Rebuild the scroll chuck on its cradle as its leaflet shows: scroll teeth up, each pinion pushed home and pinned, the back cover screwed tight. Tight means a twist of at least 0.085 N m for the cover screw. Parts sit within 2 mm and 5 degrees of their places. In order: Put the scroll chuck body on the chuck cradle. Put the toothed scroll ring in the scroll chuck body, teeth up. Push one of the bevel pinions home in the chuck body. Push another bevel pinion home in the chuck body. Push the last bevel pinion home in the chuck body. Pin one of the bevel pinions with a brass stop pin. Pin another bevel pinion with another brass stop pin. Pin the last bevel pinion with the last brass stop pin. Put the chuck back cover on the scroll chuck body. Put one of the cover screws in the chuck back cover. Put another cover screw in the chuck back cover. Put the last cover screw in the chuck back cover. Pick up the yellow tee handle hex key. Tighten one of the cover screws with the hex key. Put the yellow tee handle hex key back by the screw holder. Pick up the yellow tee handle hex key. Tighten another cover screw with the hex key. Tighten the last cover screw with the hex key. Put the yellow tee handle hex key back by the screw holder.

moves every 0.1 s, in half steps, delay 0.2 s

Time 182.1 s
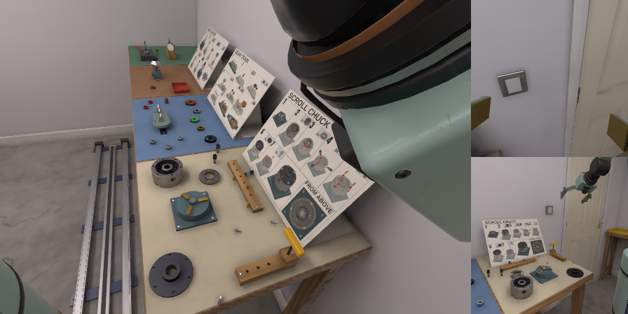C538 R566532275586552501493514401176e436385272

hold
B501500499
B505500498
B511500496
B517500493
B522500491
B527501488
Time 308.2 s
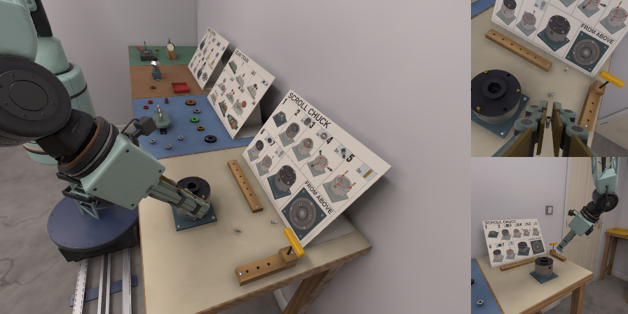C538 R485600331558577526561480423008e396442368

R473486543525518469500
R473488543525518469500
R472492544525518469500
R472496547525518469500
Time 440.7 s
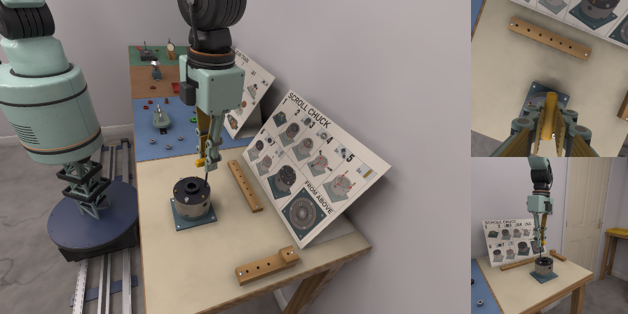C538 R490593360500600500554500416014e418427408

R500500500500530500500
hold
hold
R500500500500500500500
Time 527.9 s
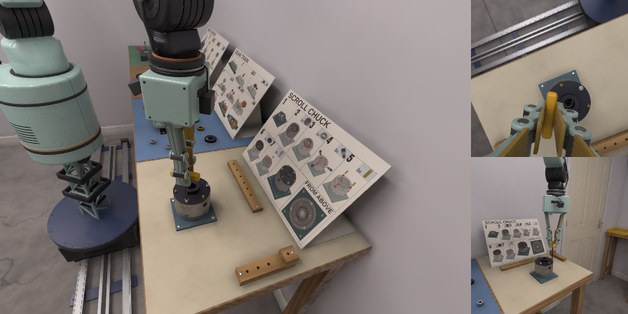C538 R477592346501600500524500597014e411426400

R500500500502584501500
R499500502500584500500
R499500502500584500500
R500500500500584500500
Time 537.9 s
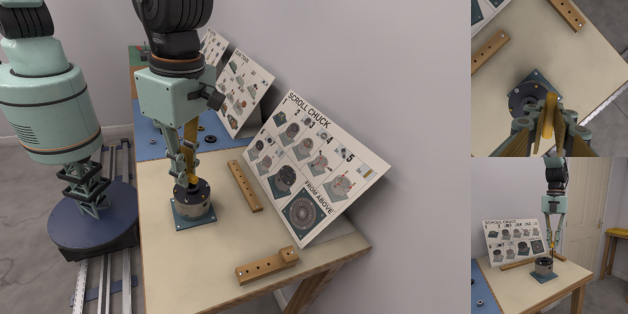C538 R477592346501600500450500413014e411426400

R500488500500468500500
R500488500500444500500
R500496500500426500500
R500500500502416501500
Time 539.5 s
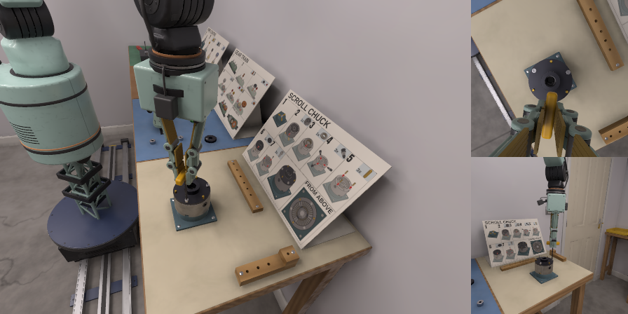C538 R477591346500600500598500482014e410426401

R498498499500414500500
R498500499500416500500
R499500502500416500500
R500500500500414500500
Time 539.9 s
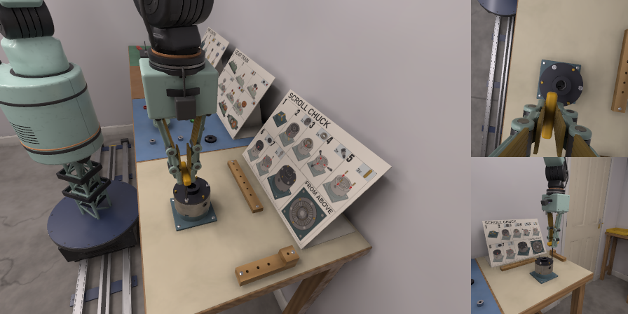C538 R477591346500600500591500543014e410425401

R500500500499414502500
R500500500499414502500
R500500500500414500500
R500500500500414500500
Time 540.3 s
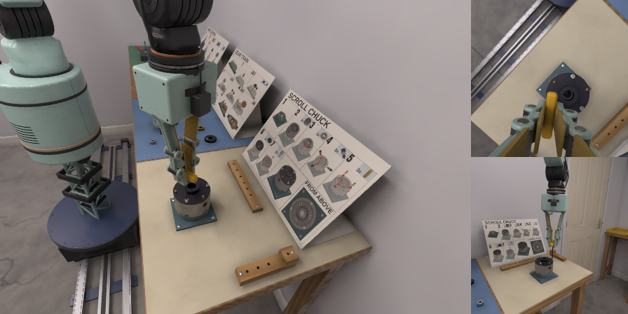C538 R477591346500600500549500587014e410425401

R501500498500416500500
R500500500500416500500
R500500500500414500500
R500500500500414500500
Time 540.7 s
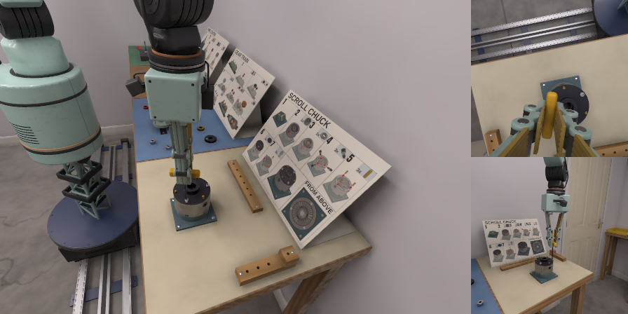C538 R477591346500600500490500599014e410426401

R500500500500414500500
R500500500500414500500
R500500500500414500500
R500500500500416500500
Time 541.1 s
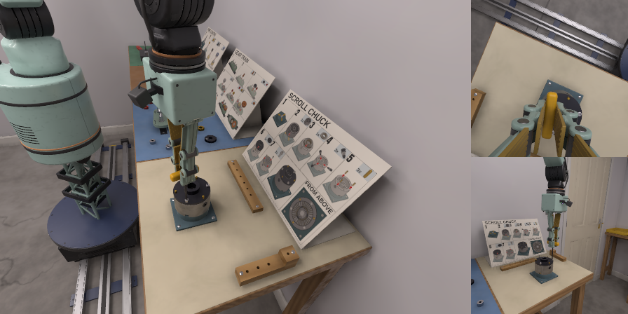C538 R477591346500600500434500575014e410426401

R500498500500416500500
R500498500500414500500
R500502500500424500500
R501510498500456500500
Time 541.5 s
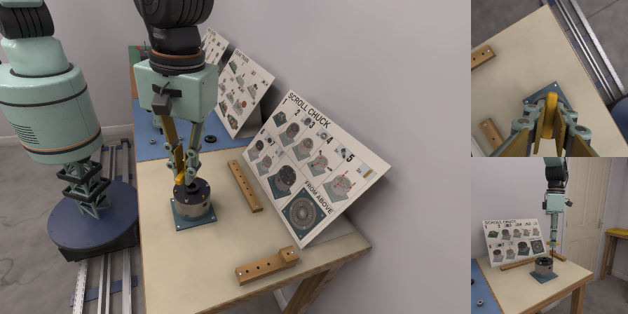C538 R477591346500600500403500523014e410425401

R500512500500496500500
R500508500500538500500
R499504502500568500500
R500502500500584500500
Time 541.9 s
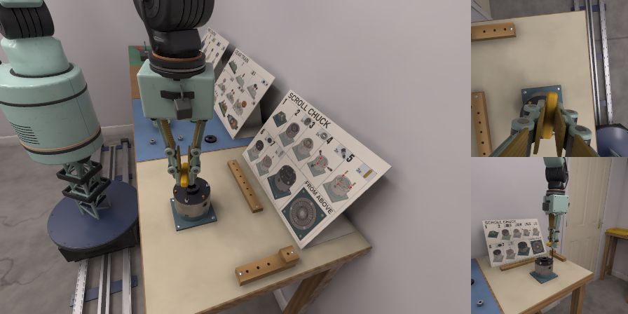C538 R477592346500600500401500490014e411426400

R500502500502586501500
R498502499502584501500
R498502499500584500500
R497502500500584500500
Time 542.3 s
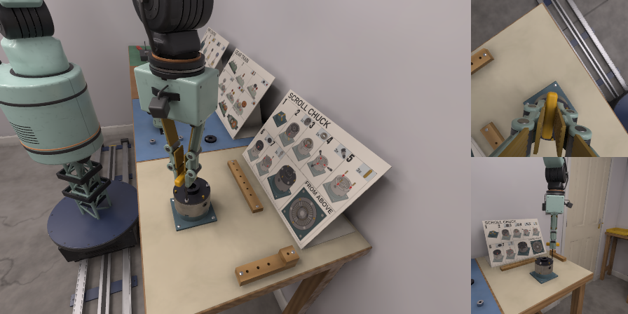C538 R477592346500600500410500543014e411426400

R499502502499584502500
R500502500500584503500
R500502500500584503500
R500502500500586500500
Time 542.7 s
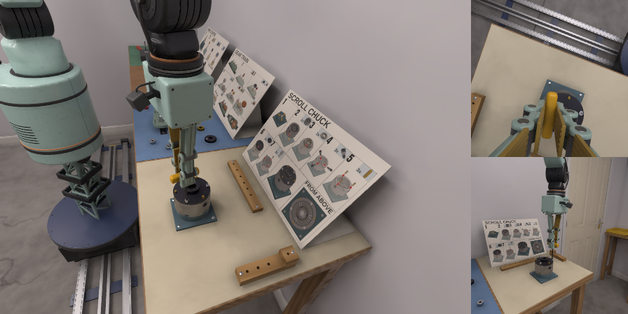C538 R477592346501600500451501587014e411426400

R499502502500584500500
R499502502500584500500
R500502500502584501500
R500502500502586501500
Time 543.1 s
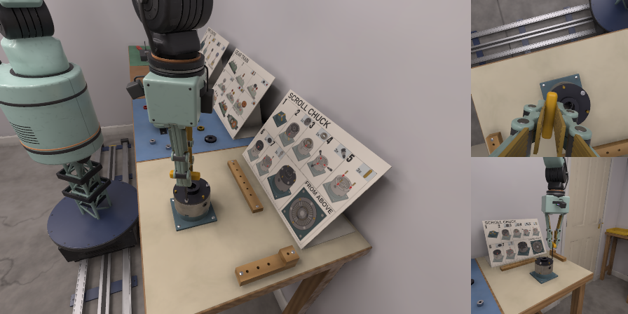C538 R477592346501600499510500600014e411426400

R500502500500586500500
R500502500500584500500
R500502500500584500500
R500502500502584501500
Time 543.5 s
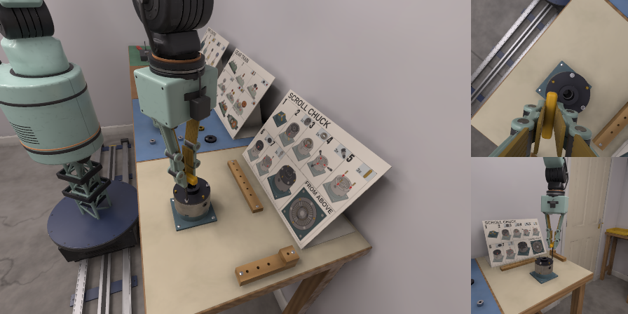C538 R477592346501600500565500576014e411426400

R500502500502584501500
R500502500500584500500
R500502500500584500500
R500502500500584500500
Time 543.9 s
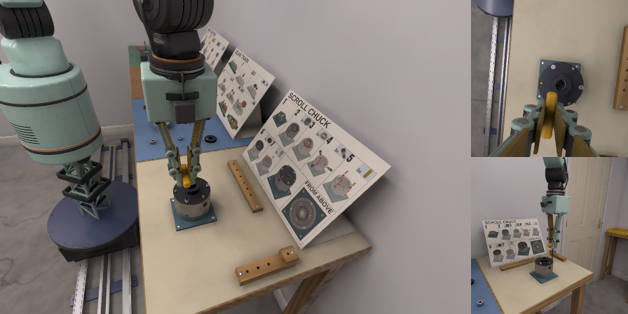C538 R477593346500600500597500525014e411426400

R500502500502584501500
R500502500500586500500
R500502500500586500500
R500502500500584500500
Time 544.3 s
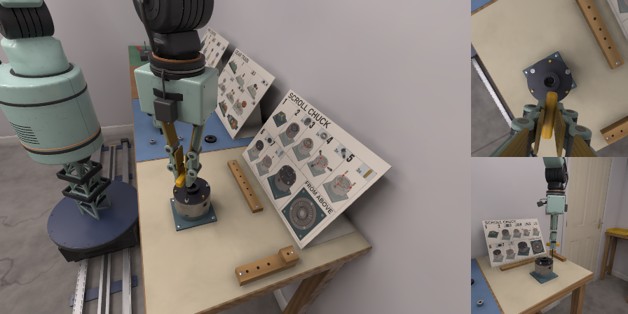C538 R477593346500600500594500465014e411426400

R498502499502584501500
R498502499502584501500
R498502499500584500500
R500502500499584502500
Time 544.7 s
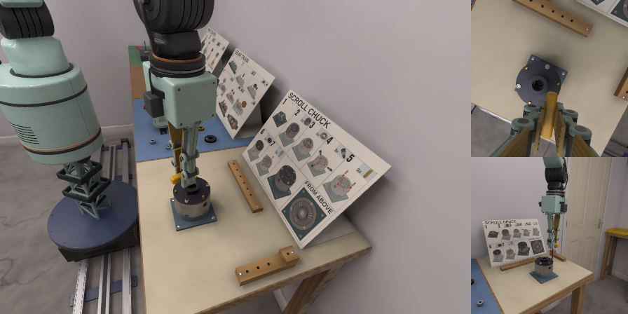C538 R477593346500600500556500417014e411426400

R500502500499586502500
R500502500502586501500
R498502499500584500500
R498502499500574500500
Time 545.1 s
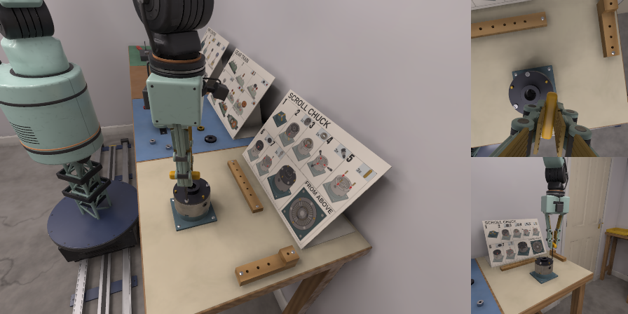C538 R478593346500600499498499400014e411426400

R500500500500544500500
hold
hold
R500494500500486500500
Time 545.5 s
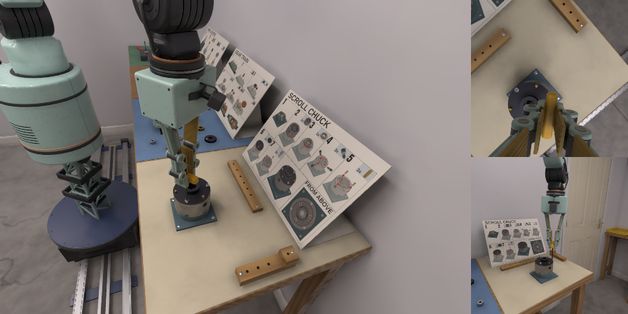C538 R477593346501600500451500413014e411426400

R500488500500470500500
R500488500500446500500
R500496500499426502500
R500500500500416503500
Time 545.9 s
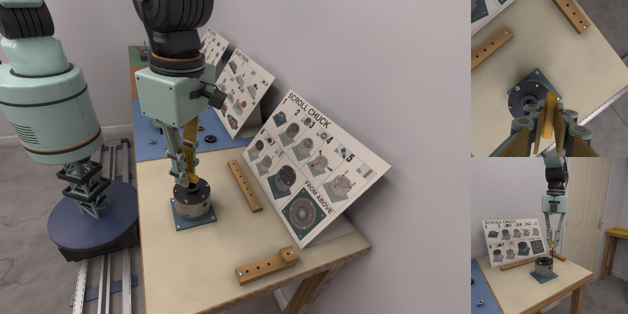C538 R477592346501600500459500409014e411426400

R499500502502414501500
R500500500500414500500
R500500500500416500500
R500500500500416500500
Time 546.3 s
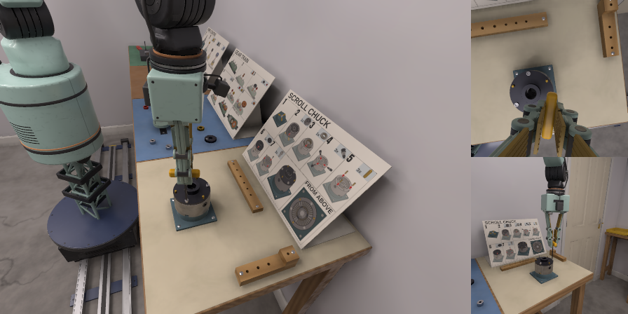C538 R477591346500600500515500401014e411426401

R500500500500414500500
R500500500500414500500
R499500502500416500500
R499500502500414500500
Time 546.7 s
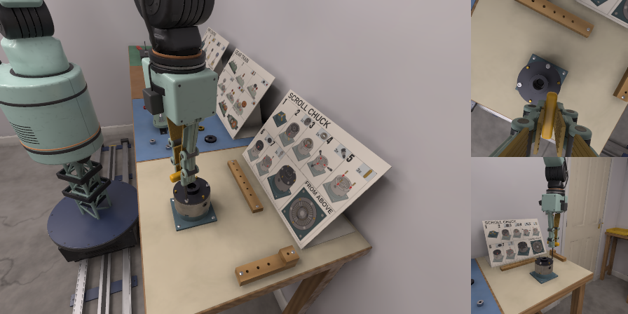C538 R477591346500600500570500428014e411426401

R500500500500414500500
R500498500502414501500
R500500500502416501500
R500500500500414500500
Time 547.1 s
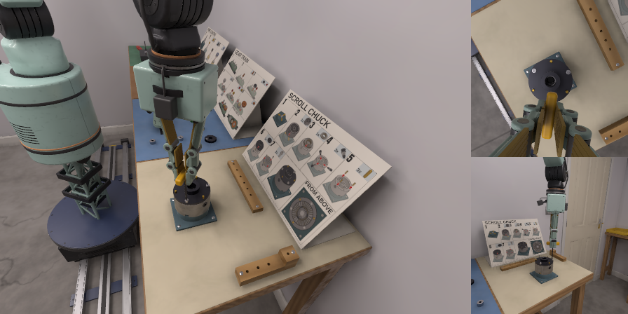C538 R477591346500600500598499482014e410425401

R500500500500414500500
R498500499500414500500
R500500500500416500500
R500500500500414500500
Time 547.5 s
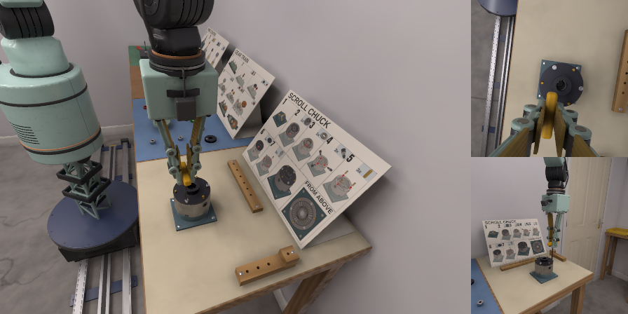C538 R477591346500600500590500543014e411426401

R500498500500414500500
R500500500500414500500
R500500500500416500500
R500500500500416500500
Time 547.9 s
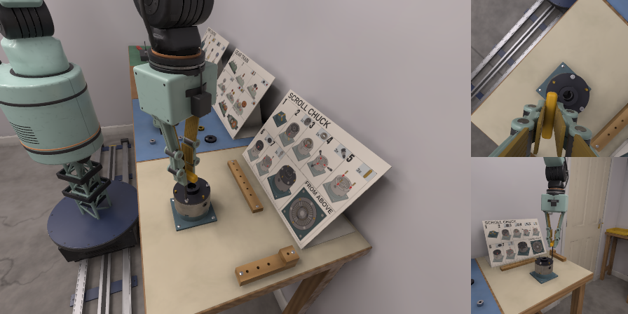C538 R477591346500600500549500587014e410426400

R501500498500414500500
R501500498500414500500
R500500500500414500500
R500500500500416500500
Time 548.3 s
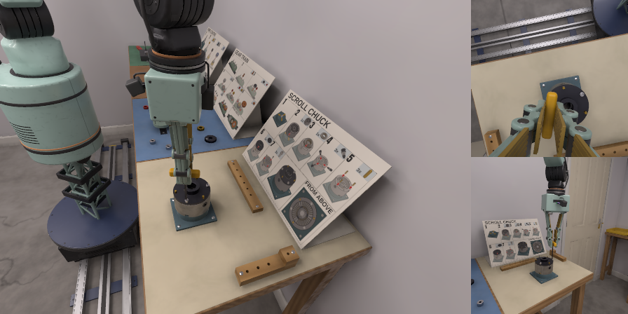C538 R477591346500600500490500599014e411426400

R500500500500416500500
R500500500500414500500
R500500500500414500500
R500500500500414500500
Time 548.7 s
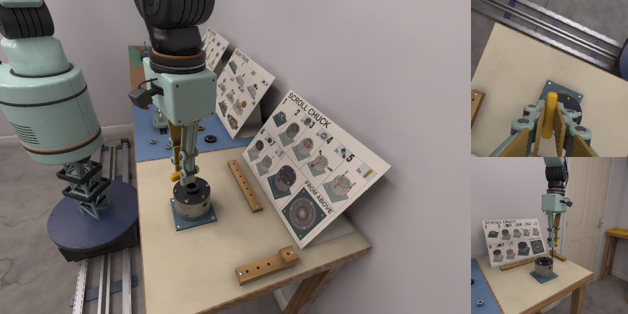C538 R477591346500600500434500575014e411426400

R500500500500414500500
R500500500500414500500
R500502500500426500500
R500508500500456500500
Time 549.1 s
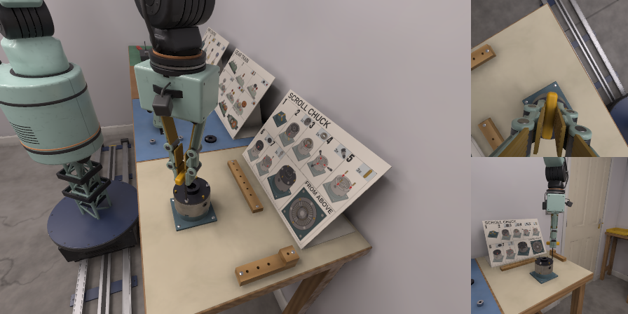C538 R477591346500600500403500522014e411426401

R500512500500494500500
R500508500500538500500
R498504499500570500500
R498502499500584500500
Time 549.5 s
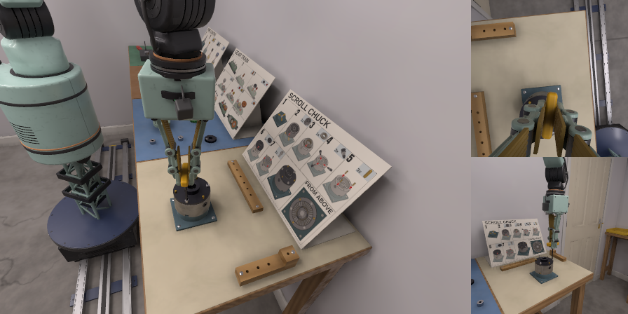C538 R477592346500600500401500489014e411426400

R498502499500584500500
R500502500500584500500
R500502500499584502500
R500502500499584502500
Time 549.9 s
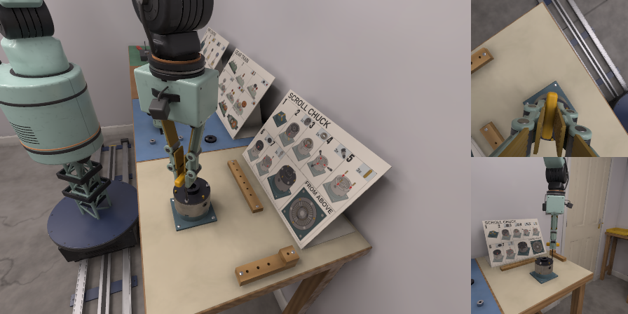C538 R477593346501600500409500542014e411426400

R500502500500584500500
R497502500500584500500
R497502500500584500500
R500500500500584503500
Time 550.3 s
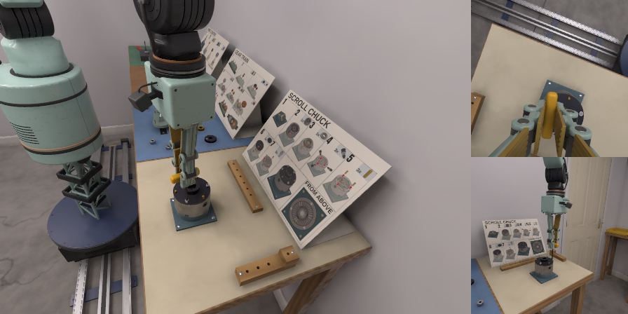C538 R477593346500600500450500586014e411426400

R500500500500584503500
R500500500502584501500
R499502502500584500500
R499502502500584500500
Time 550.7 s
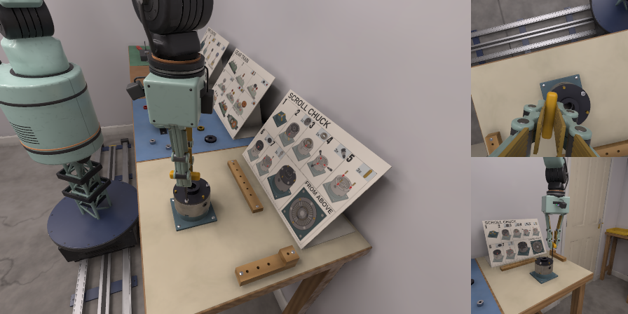C538 R477593346500600500508500600014e411426400

R500502500500584500500
R500502500502584501500
R500502500502584501500
R500502500500584500500
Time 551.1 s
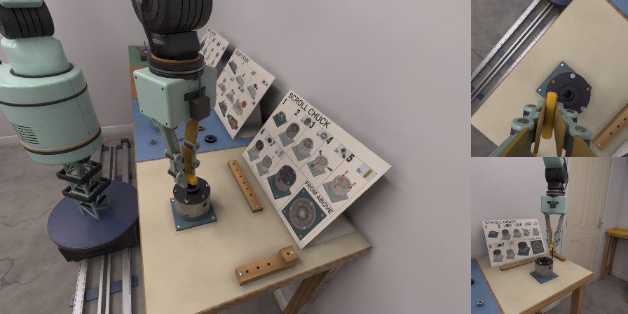C538 R477593346501600500564500577014e411426400

R500500500500584500500
R500502500500584500500
R500502500502584501500
R500500500500584500500
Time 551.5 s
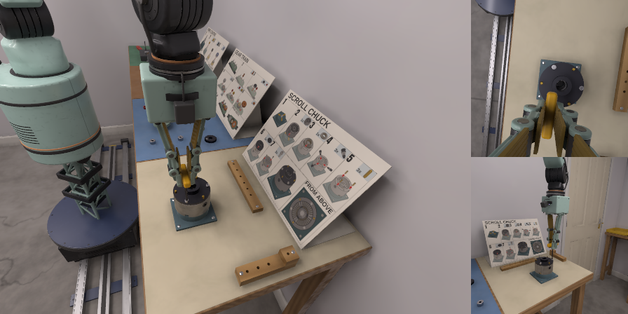C538 R477593346501600500596499527014e411426400

R500500500500584500500
R500500500500582500500
R501500498502584501500
R500500500502584501500
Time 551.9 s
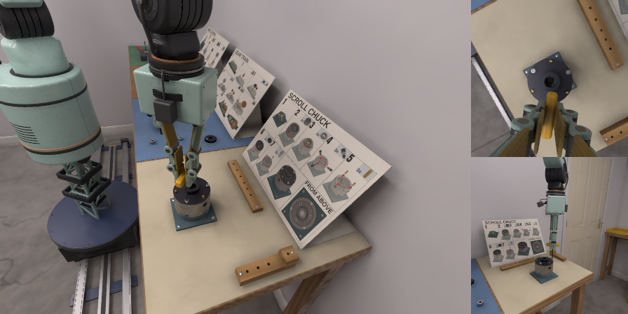C538 R477593346501600500594499467014e411426400

R498500499500584500500
R498500499499584502500
R498500499499584502500
R500500500500584503500
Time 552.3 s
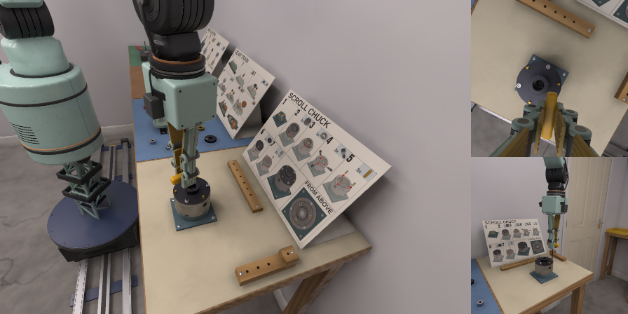C538 R477593346501600500559500419014e411426400

R500502500500584500500
R500502500500576500500
R500502500500566500500
R500500500500560500500
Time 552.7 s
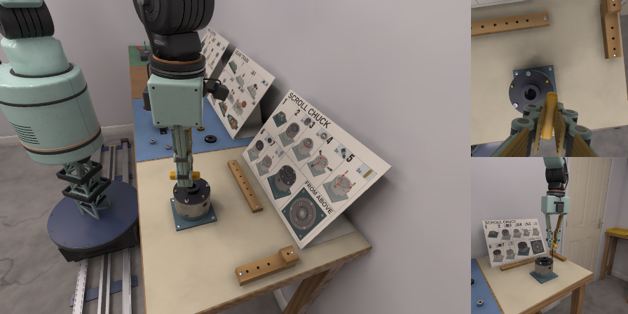C538 R477593346500600500502500400014e411427400

R499500502500558500500
R499500502500542500500
R500500500500522500500
hold
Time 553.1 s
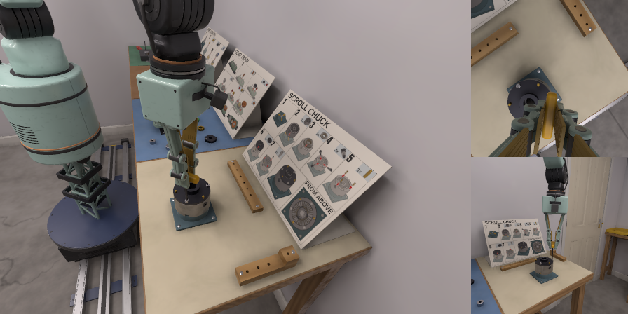C538 R477593346500600500459500409014e411427400

hold
R499500502500478500500
R499500502500458500500
R499496502500466500500
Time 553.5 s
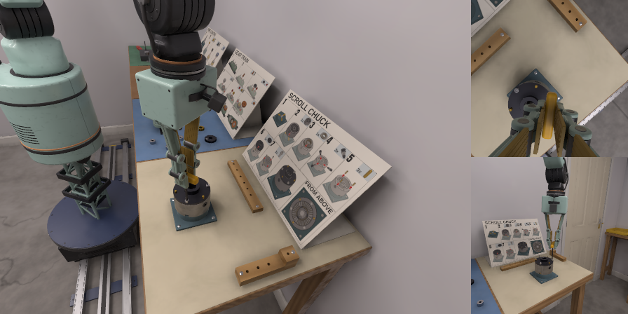C538 R478593345500600500451500413014e411427400

R500492500
R504488498
R509488495500496500500
R527494488500480500500
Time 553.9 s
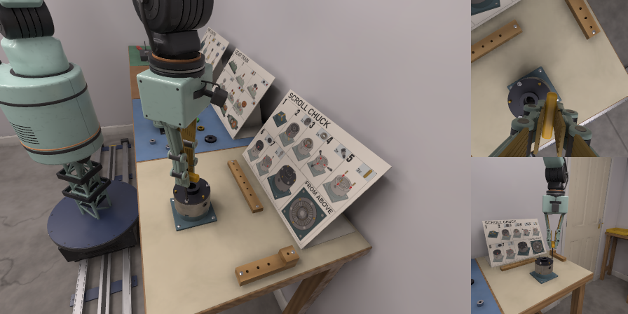C538 R477592346500600500469500405014e411426400

R549502480500462500500
R578512470500438500500
R596516464500420500500
R605518459498412499500
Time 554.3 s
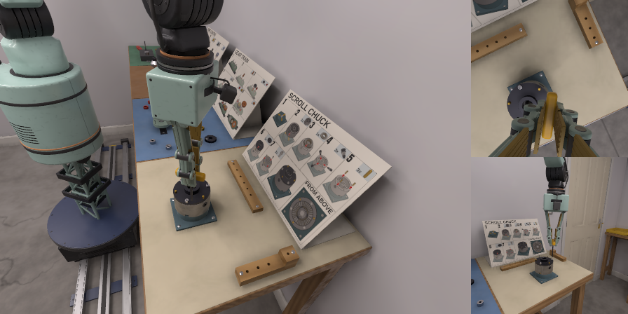C538 R483591343500600500483500402014e413429399

R609520457498412496500
R609518457498412496500
R609518457498412493500
R612518456498412493500
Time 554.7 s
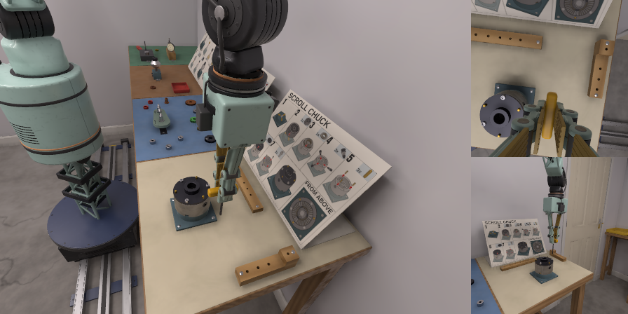C538 R503594335498600501541502409014e426444394

R609518457498412493500
R605522459498412496500
R594524463498412496500
R575524470498412493500
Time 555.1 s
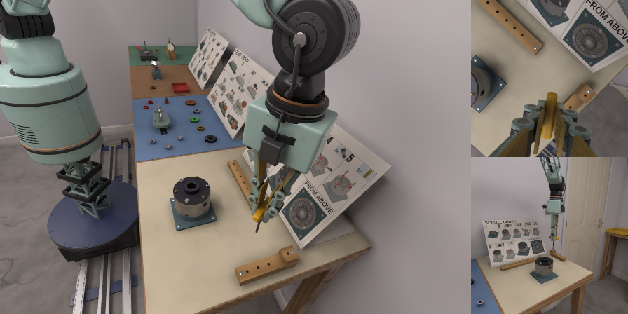C538 R525597326498600501587502451014e439465389

R550522479498416493500
R527516488498432493500
R512512494498450496500
R503504497500472497500
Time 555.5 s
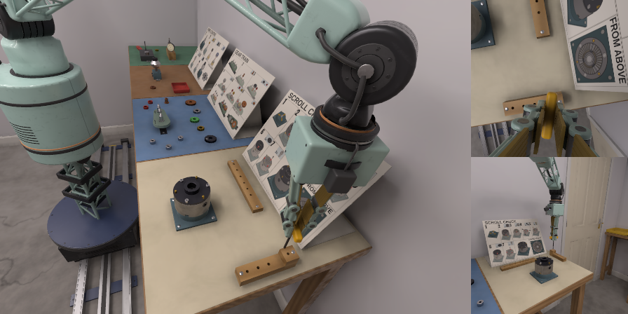C538 R540601320498600501599502512014e448487385

hold
R498500499
hold
hold
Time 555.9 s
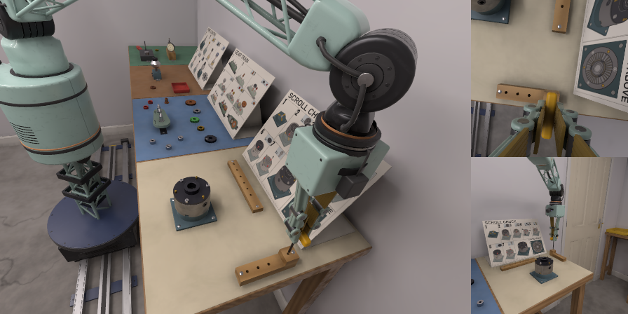C538 R542603319500600500594500535014e448488385

R500502500
R500508500
R500512500
R500514500
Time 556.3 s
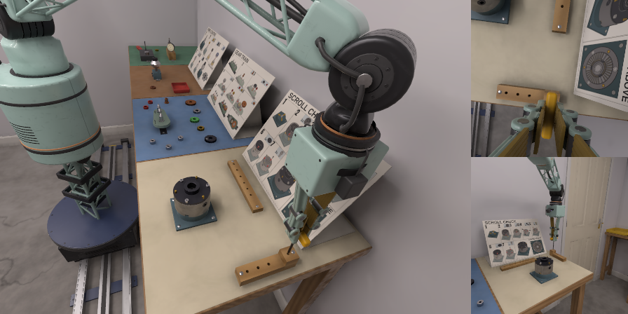C538 R542603319500600500594500535014e448488385

hold
hold
R500500500
R500496500
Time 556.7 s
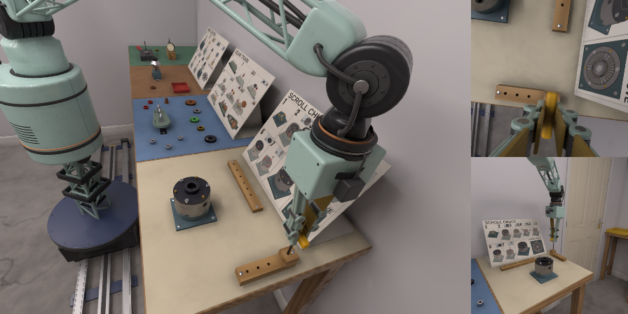C538 R542605319500600500594500535014e449489384

R500494500
R500492500
R503496500
hold
R502502501
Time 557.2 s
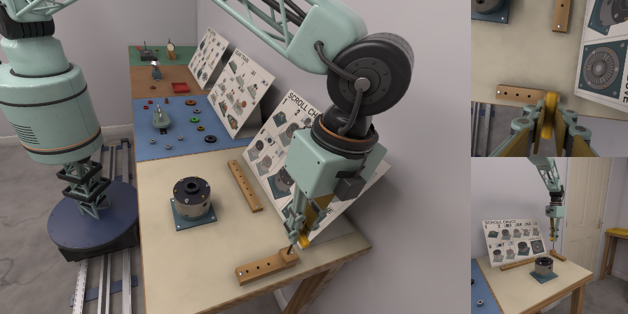C538 R542604319500600500594500534014e448488385

R499504502
R500506500
R500510500
hold
